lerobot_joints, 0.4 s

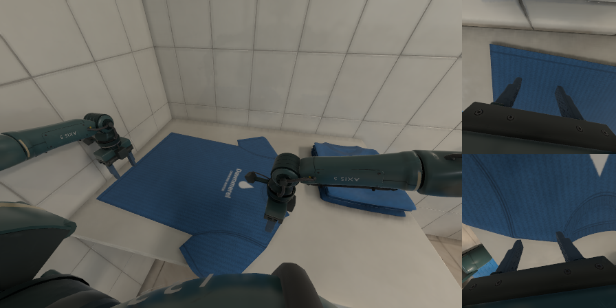R joints 92 15 -111 100 -92 68 -3, 401 -10 863, 1 1 -100, 100 -3 1, 66. L joints 70 76 -84 71 -90 77 -100, 425 573 866, -1 0 -100, 100 -8 -1, 67. Torso joints 402. Base. Head 18 40. Camera 110 26 1340, 73 24 -64, 31 -95 0
{"right_j1.pos": 91.8, "right_j2.pos": 14.7, "right_j3.pos": -111.5, "right_j4.pos": 99.6, "right_j5.pos": -92.1, "right_j6.pos": 68.4, "right_j7.pos": -3.1, "right_grip.pos": 60, "left_j1.pos": 70.3, "left_j2.pos": 76.0, "left_j3.pos": -84.2, "left_j4.pos": 70.7, "left_j5.pos": -90.0, "left_j6.pos": 76.5, "left_j7.pos": -99.9, "left_grip.pos": 60, "t1.pos": 402.2, "forward.pos": 0.0, "left.pos": 0.0, "turn_left.pos": 0.0, "pan.pos": 17.9, "tilt.pos": 40.0}

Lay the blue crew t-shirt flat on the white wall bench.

{"right_j1.pos": 91.2, "right_j2.pos": 14.6, "right_j3.pos": -111.9, "right_j4.pos": 99.1, "right_j5.pos": -92.6, "right_j6.pos": 67.9, "right_j7.pos": -3.9, "right_grip.pos": 60, "left_j1.pos": 68.6, "left_j2.pos": 75.7, "left_j3.pos": -84.4, "left_j4.pos": 67.3, "left_j5.pos": -88.9, "left_j6.pos": 74.2, "left_j7.pos": -101.1, "left_grip.pos": 61, "t1.pos": 402.2, "forward.pos": 0.0, "left.pos": 0.0, "turn_left.pos": 0.0, "pan.pos": 17.8, "tilt.pos": 40.1}
